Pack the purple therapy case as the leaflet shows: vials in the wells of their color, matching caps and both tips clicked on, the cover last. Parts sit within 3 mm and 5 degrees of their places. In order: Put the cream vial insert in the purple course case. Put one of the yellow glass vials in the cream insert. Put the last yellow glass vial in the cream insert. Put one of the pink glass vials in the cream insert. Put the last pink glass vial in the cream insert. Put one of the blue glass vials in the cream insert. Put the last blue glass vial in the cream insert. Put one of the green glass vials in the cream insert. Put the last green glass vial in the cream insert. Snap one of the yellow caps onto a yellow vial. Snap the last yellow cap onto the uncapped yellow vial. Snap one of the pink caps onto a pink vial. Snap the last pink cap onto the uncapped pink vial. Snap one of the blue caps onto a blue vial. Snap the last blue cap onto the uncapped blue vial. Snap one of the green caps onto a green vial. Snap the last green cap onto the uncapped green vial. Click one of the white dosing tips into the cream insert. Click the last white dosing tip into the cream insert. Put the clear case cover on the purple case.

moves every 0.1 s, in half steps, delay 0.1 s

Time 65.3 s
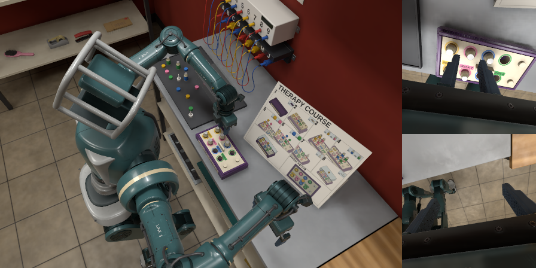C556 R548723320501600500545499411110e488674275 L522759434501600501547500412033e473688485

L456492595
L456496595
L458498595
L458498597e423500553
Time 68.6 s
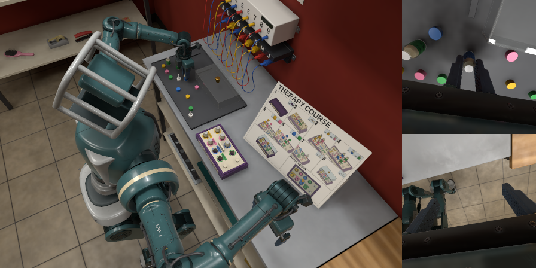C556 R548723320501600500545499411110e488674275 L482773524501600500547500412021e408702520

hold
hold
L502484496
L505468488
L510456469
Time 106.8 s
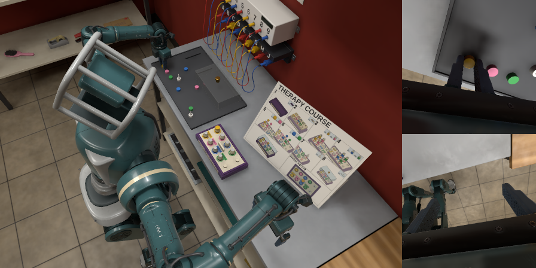C556 R548723320501600500545499411110e488674275 L452778547501600500561499421019e384709515

L520448459
L530450438500504500500
L537454424500504500500
L541462413500504500500
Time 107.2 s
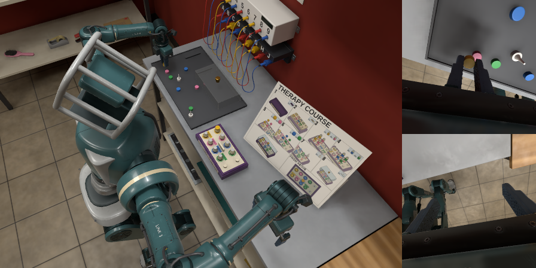C556 R548723320501600500545499411110e488674275 L456768538501600500560500420019e383709515

L543468409498504500500
L544476407498504500500e535478508
L544480407500504500500e543474511
L544482407500504500500e549472511
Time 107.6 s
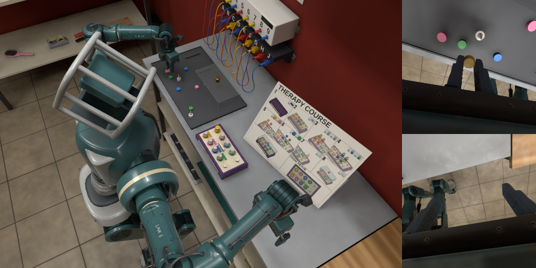C556 R548723320501600499545499411110e488674275 L465761519501600500557500418019e389706516

L544486407e557472511
L544488407498504500500e565470508
L544492405e572470506
L546494405498504500500e576470503
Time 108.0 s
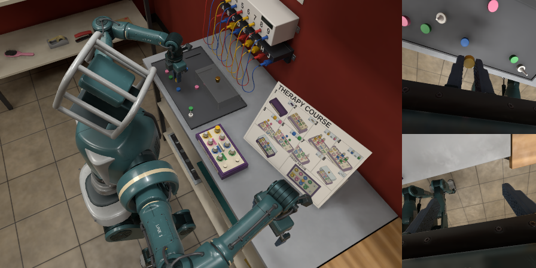C556 R548723320501600499545499411110e488674275 L474758500500600501555501416019e401700519

L546494405e586470497
L544496405500504498500e588470491
L544498405500504498500e591472484
L544500405498504500500e595476478
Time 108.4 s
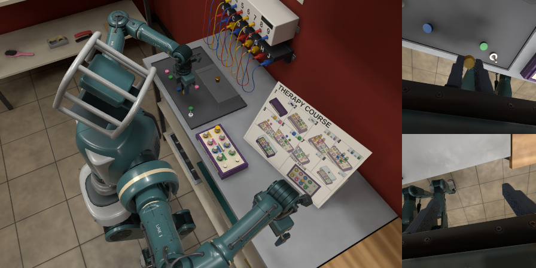C556 R548723320501600499545499411110e488674275 L483757479500600501553501415019e419693518

L546502407498504500500e600480468
L546504407500504500500e600484462
L544506405500504500500e597490456
L544512405500504498500e593490448
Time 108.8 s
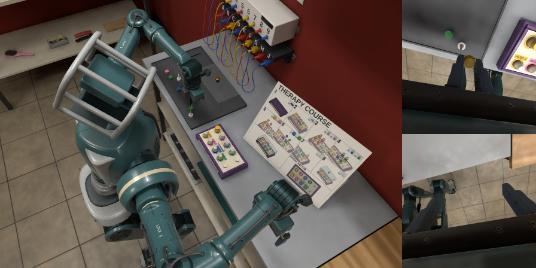C556 R548723320501600499545499411110e488674275 L493757459500600501551501414019e440688512

L545514409498504498500
L539516421
L532516434500504500500
L523514452
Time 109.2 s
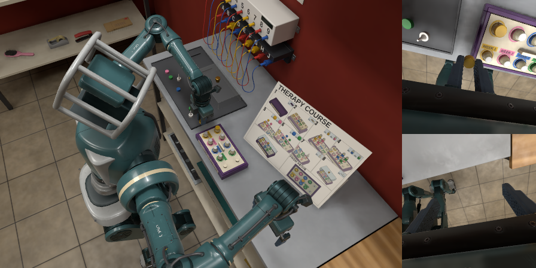C556 R548723320501600499545499411110e488674275 L501760441500600501548501413019e459688500

L514512469
L507506486498502498500
hold
L500500500
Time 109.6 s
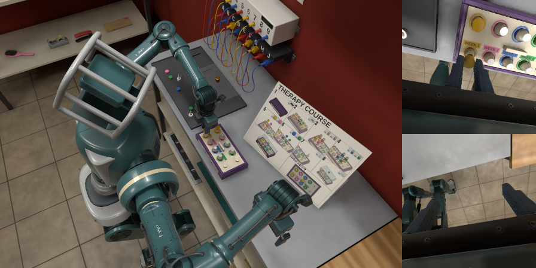C556 R548723320501600499545499411110e488674275 L505762433500600501547501412019e466689495

hold
L500502500
L500510500
L500518500
L500520500
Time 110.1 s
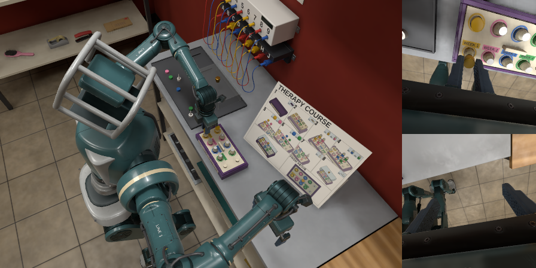C556 R548723320501600500545499411110e488674275 L505763433501600500546500411019e466690495

L502516500
L500518500
L500520500
L500520500
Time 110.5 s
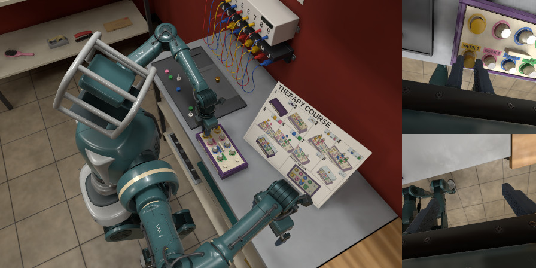C556 R548723320501600500545499411110e488674275 L505767433501600500546500411019e466692495

L500524500
L498528502
L498530502
L498530502
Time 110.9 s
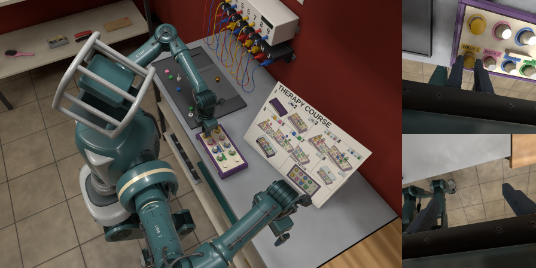C556 R548723320501600500545499411110e488674275 L505768433501600501546500411019e467693495

L498526502
L498514500e504498496
L498500500
L498492500
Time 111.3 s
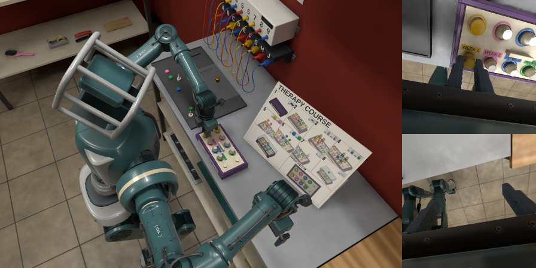C556 R548723320501600500545499411110e488674275 L505768433501600501546500411019e467692494

L498484500
hold
L500494500
hold
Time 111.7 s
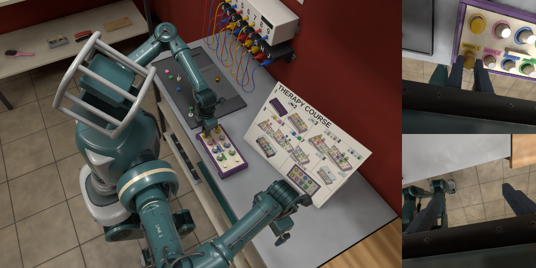C556 R548723320501600500545499411110e488674275 L505766433501600500546500411019e466691494

hold
L500506500
L500514500500500500514
L500512500
hold
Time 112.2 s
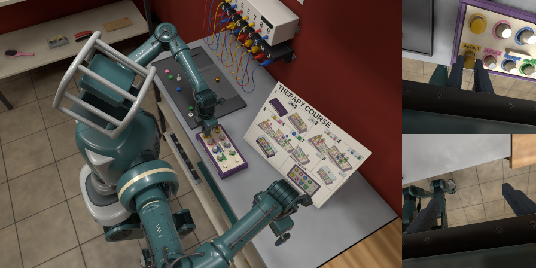C556 R548723320501600500545499411110e488674275 L505768433501600500546500411022e467691494

hold
hold
hold
L500486502
L498470508
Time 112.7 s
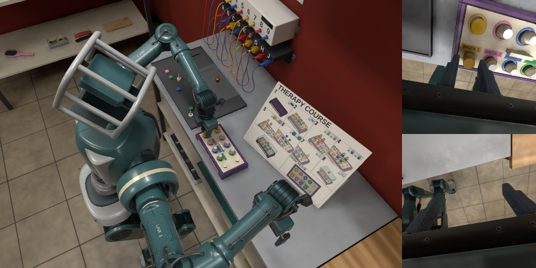C556 R548723320501600500545499411110e488674275 L505768433501600500546500411033e467692494

L496468532
L492474561
L487482587
L486488601
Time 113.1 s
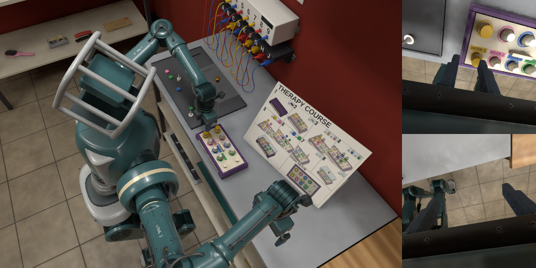C556 R548723320501600500545499411110e488674275 L504762440501600500546500411033e461689499

L485492609e425504549
L485496609e424504543
L485500609e428508536
L485502609
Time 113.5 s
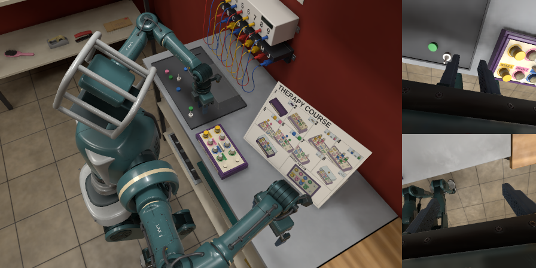C556 R548723320501600500545499411110e488674275 L501760462501600500546500411033e445690510

L487504609502498500500
L487506607
L487510607
L484512605
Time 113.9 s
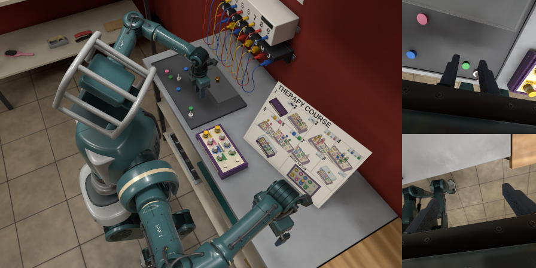C556 R548723320501600500545499411110e488674275 L499761485501600500547500412033e430694516

L488514593
L491514577e474508506
L493512555e484504503
L496510536e492500500
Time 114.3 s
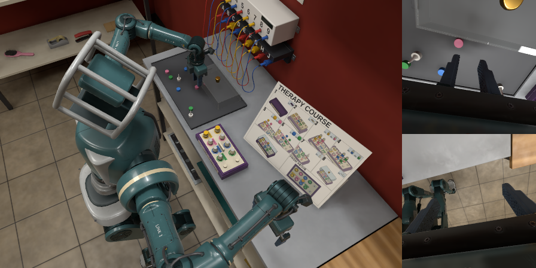C556 R548723320501600500545499411110e488674275 L496763504501600500547500412033e422697518

L497508520e498502500
hold
hold
hold
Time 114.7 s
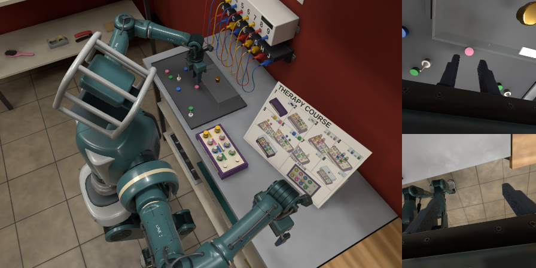C556 R548723320501600500545499411110e488674275 L496765509501600501547500412033e421698519

hold
L500516498
L500534498
L500548500
L500552500
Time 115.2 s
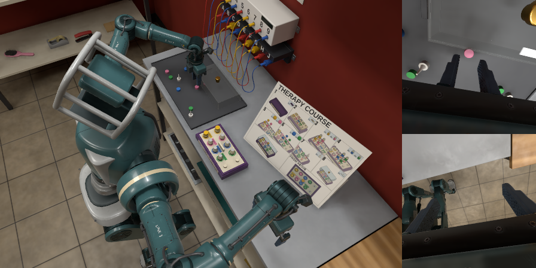C556 R548723320501600500545499411110e488674275 L496769509501600501547500412033e421699519

L500546500
L500532500500500500480
L500518500
L502508500
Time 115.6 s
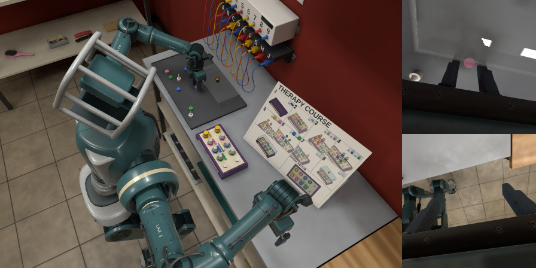C556 R548723320501600500545499411110e488674275 L496778509501600501547500412026e423702519

hold
L500502500
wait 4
L500486498500500500490
L502468496
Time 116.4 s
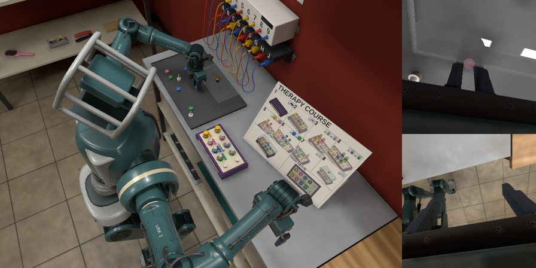C556 R548723320501600500545499411110e488674275 L496778509501600501547500412019e423703519

L505446484
L510436469
L521434445e525464490
L529438420
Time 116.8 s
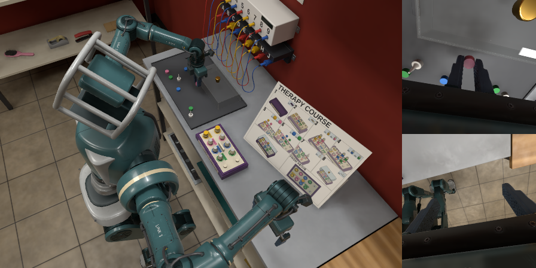C556 R548723320501600500545499411110e488674275 L497767505501600501547500412019e423699519

L534450406
L534464400
L536474398
L538482395
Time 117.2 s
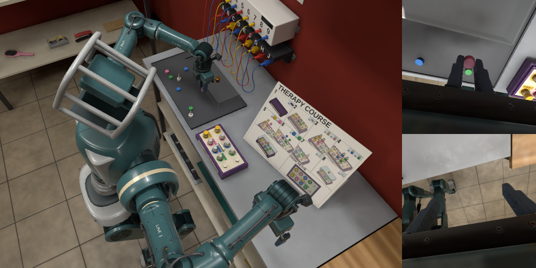C556 R548723320501600499545499411110e488674275 L504757485501600501547501412019e433693515

L538490394e576480461
L538494394e577482455
L538498394e577486449
L540506395e577494445
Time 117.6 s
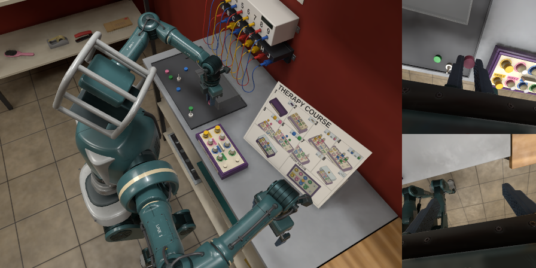C556 R548723320501600499545499411110e488674275 L512755462500600501547501412019e449689507

L540512395e576500439
L536516398e572506435
L531522410e560510440
L526524428e547512449
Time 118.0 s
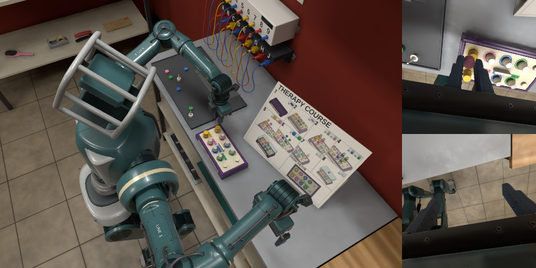C556 R548723320501600500545499411110e488674275 L519758440500600501547501412019e466688494

L519524449
L512520467
L507510484
L502504496
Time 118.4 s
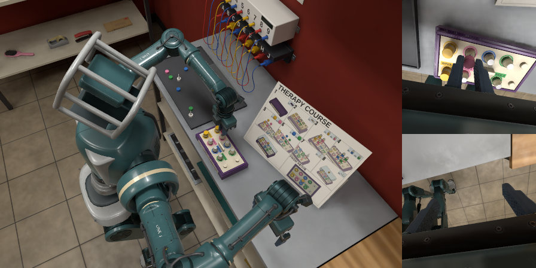C556 R548723320501600500545499411110e488674275 L523762430500600501547501412019e474691485

hold
hold
L500508500500502500500
L500516500
L500520500
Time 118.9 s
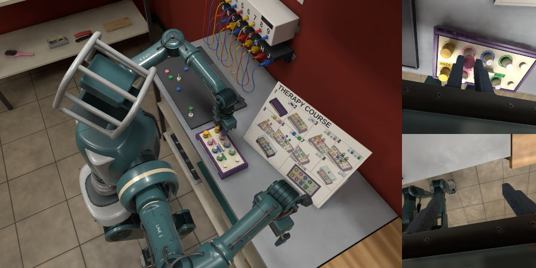C556 R548723320501600500545499411110e488674275 L523763430501600501547500412019e474691485

L500518500
L500520500
L500522500
L500520500
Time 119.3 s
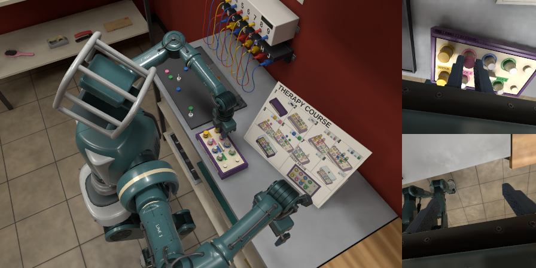C556 R548723320501600500545499411110e488674275 L523767430501600501546500411019e475694485

L498524500
L498530502
L498532502
L498532502
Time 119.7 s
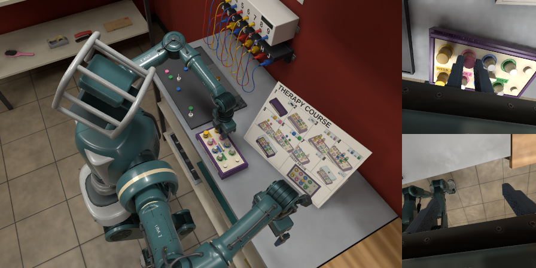C556 R548723320501600500545499411110e488674275 L523768430502600501546500411019e475694485

L498528502
L498518502
L498504502
L498496500
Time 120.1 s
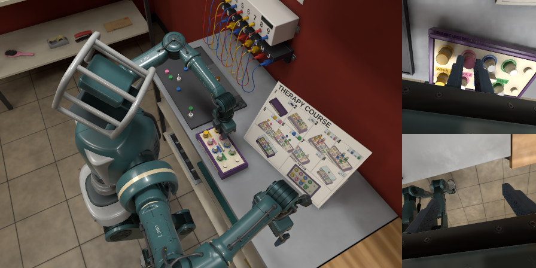C556 R548723320501600500545499411110e488675275 L523768430502600501546500411019e475694485

L498488500
L498488500
hold
hold
